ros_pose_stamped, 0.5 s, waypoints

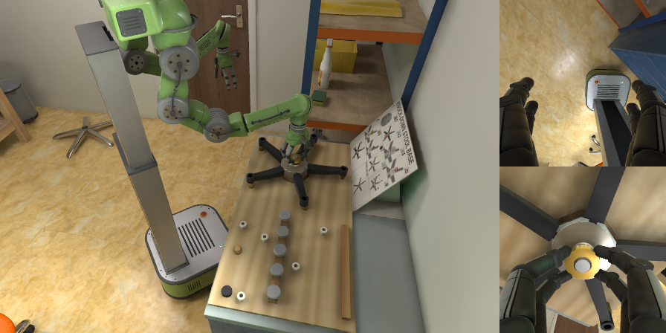R 451 -323 94, 0 0 -100, -100 8 0, 27, tips 20 -21 145, 18 22 145, -18 22 145, -18 -22 145. L 427 276 163, 0 0 -100, 0 -100 0, 126, tips 18 74 147, 18 -74 147, -18 -74 147, -18 74 147. Base. Camera -169 -1098 991, 33 64 -70, 88 -48 -2
right_pose: {position: {x: 0.4508, y: -0.3227, z: 0.0941}, orientation: {x: -0.680, y: 0.733, z: -0.002, w: 0.001}}
right_gripper: {position: 0.0272}
right_thumb: {thumb_x: 0.0197, thumb_y: -0.0213, thumb_z: 0.1450}
right_index: {index_x: 0.0184, index_y: 0.0219, index_z: 0.1450}
right_middle: {middle_x: -0.0184, middle_y: 0.0222, middle_z: 0.1451}
right_ring: {ring_x: -0.0184, ring_y: -0.0218, ring_z: 0.1449}
left_pose: {position: {x: 0.4266, y: 0.2756, z: 0.1633}, orientation: {x: 1.000, y: 0.000, z: -0.001, w: 0.000}}
left_gripper: {position: 0.1261}
left_thumb: {thumb_x: 0.0184, thumb_y: 0.0740, thumb_z: 0.1466}
left_index: {index_x: 0.0184, index_y: -0.0740, index_z: 0.1466}
left_middle: {middle_x: -0.0184, middle_y: -0.0740, middle_z: 0.1466}
left_ring: {ring_x: -0.0184, ring_y: 0.0741, ring_z: 0.1465}
base: {forward: 0.0000, left: 0.0000, turn_left: 0.000}

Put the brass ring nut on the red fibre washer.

right_pose: {position: {x: 0.4504, y: -0.3228, z: 0.0905}, orientation: {x: -0.303, y: 0.953, z: -0.002, w: 0.000}}
right_gripper: {position: 0.0122}
right_thumb: {thumb_x: 0.0180, thumb_y: 0.0056, thumb_z: 0.1319}
right_index: {index_x: 0.0214, index_y: -0.0180, index_z: 0.1230}
right_middle: {middle_x: -0.0154, middle_y: -0.0188, middle_z: 0.1212}
right_ring: {ring_x: -0.0154, ring_y: 0.0182, ring_z: 0.1220}
left_pose: {position: {x: 0.4271, y: 0.2754, z: 0.1634}, orientation: {x: 1.000, y: 0.000, z: -0.001, w: 0.000}}
left_index: {index_x: 0.0184, index_y: -0.0741, index_z: 0.1465}
left_middle: {middle_x: -0.0184, middle_y: -0.0741, middle_z: 0.1465}
